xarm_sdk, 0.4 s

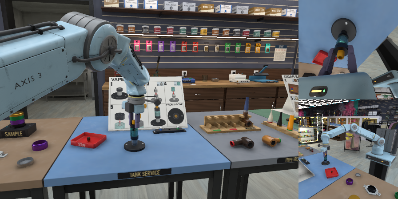R 657 -341 102, 0 1 -100, -87 -48 -1, 32. Camera -24 -281 348, 97 -16 -20, -16 -99 1
arm.set_servo_cartesian([657.0, -340.8, 102.0, -179.6, 0.7, -61.0])
arm.set_gripper_position(378)

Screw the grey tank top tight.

arm.set_servo_cartesian([656.1, -333.3, 101.5, -179.6, 0.7, -86.7])
arm.set_gripper_position(308)
